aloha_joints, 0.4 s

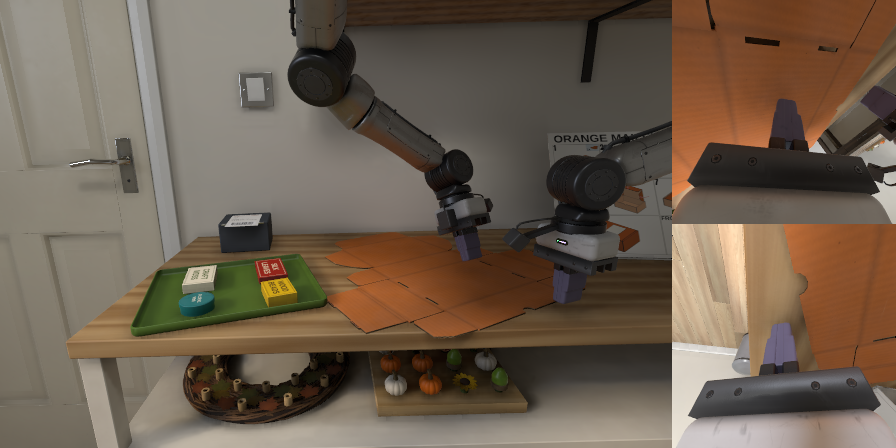R joints 18 33 -96 104 15 -70 -20, 147 -116 33, 0 0 -100, 94 35 0, 0. L joints 46 8 -106 66 82 -55 -3, 320 -28 41, -38 -19 -91, -80 -42 42, 0. Torso joints 682. Base. Camera -381 241 288, 97 0 -25, -1 -100 -3
[0.797, 0.136, -1.856, 1.159, 1.432, -0.952, -0.049, 0.00, 0.307, 0.577, -1.673, 1.820, 0.262, -1.228, -0.357, 0.00, 0.682, 0.000, 0.000, 0.000]

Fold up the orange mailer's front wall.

[0.778, 0.120, -1.851, 1.111, 1.437, -0.945, -0.082, 0.00, 0.310, 0.562, -1.670, 1.781, 0.271, -1.206, -0.365, 0.00, 0.682, 0.000, 0.000, 0.000]
